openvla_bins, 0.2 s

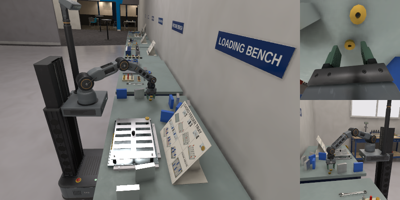R 7 -27 1616, -4 88 47, 96 -9 26, 54. Base. Camera 779, 4 -88 -47

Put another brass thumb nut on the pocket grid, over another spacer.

127 140 135 128 129 129 38 128 128 128
